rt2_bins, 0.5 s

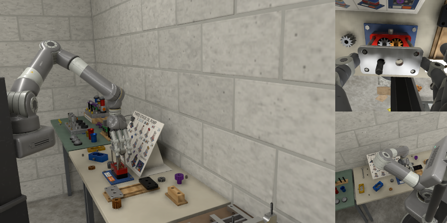R 439 -192 159, 0 0 -100, -57 -82 0, 107, tips 0 -68 176, 30 94 176, 0 63 178, -30 95 176. Base. Camera -707 -1123 645, 86 47 -21, 48 -88 -3

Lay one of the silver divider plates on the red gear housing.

0 128 128 96 128 128 128 101 128 128 128 128 128 128 128 128 128 128 128 128 128 128 128
